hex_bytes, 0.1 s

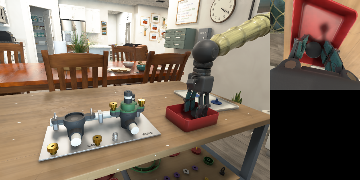R 255 260 563, 0 100 0, -42 0 91, 52. Camera 1105, 1 31 95, 100 -4 0

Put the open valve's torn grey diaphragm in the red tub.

80080680C80080080091D
